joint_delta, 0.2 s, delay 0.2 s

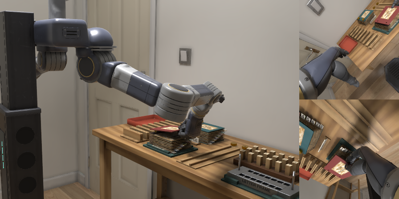R joints 66 73 -93 87 106 -75 101, 465 -193 89, -5 94 -32, 6 -32 -94, 0, tips 17 41 124, 26 54 126, 8 53 125, -10 33 66, -20 40 55. L joints 88 79 -46 131 98 -103 27, 307 276 259, -12 0 -99, -96 24 12, 96, tips 15 12 123, 21 -106 124, 4 -106 125, -13 -107 122, -28 -104 102. Torso joints 569. Base. Camera -396 -1170 443, 57 80 -18, 81 -58 2

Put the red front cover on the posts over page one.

R493515499515487501525500t502529485i495487495m497487493r500500499l500500500 L500501500500500500500500 B500500500
